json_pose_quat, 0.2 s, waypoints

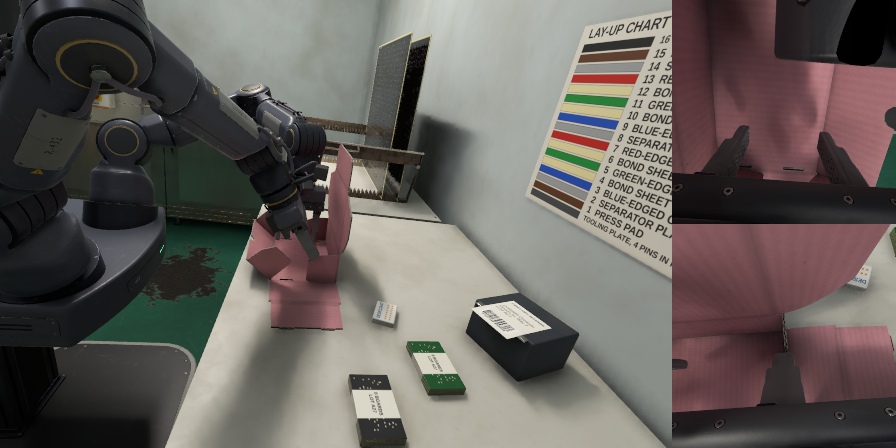R 517 -99 69, 53 1 -85, 2 -100 0, 0. L 487 32 43, 0 0 -100, -100 0 0, 70. Base. Camera 446 -727 392, 16 91 -37, 98 -11 14
{"right": {"position": [0.517, -0.099, 0.069], "rotation": [0.004, -0.961, -0.012, -0.276], "gripper": 0.000}, "left": {"position": [0.487, 0.032, 0.043], "rotation": [0.002, 0.709, -0.706, 0.000], "gripper": 0.070}, "base": [0.000, 0.000, 0.000]}

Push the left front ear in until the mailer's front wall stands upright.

{"right": {"position": [0.517, -0.100, 0.067], "rotation": [0.004, -0.961, -0.010, -0.277]}, "left": {"position": [0.477, 0.044, 0.095], "rotation": [0.001, 0.708, -0.706, 0.001], "gripper": 0.030}}
